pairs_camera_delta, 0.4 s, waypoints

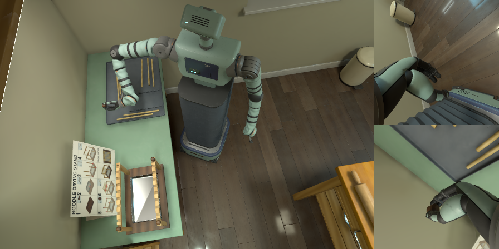R -541 -127 1557, -98 -3 -17, -16 53 83, 14, tips 13 26 105, 18 52 105, 4 53 105. L 465 68 1856, -33 30 89, -81 40 -43, 30, tips 13 -18 104, 17 -61 105, 3 -60 105. Base. Camera 2300, -6 -41 -91

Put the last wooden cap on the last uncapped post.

R: position x=+12 y=+59 z=-49 rotation rx=-25.5 ry=+10.0 rz=+11.5 grip=-14 thumb thumb_x=+0 thumb_y=+8 thumb_z=-2 index index_x=+0 index_y=-4 index_z=-1 middle middle_x=+0 middle_y=-3 middle_z=-1 | L: position x=+0 y=+0 z=+0 grip=-1 thumb thumb_x=+0 thumb_y=+0 thumb_z=+0 | base forward=+0 left=+0 turn_left=+0.0
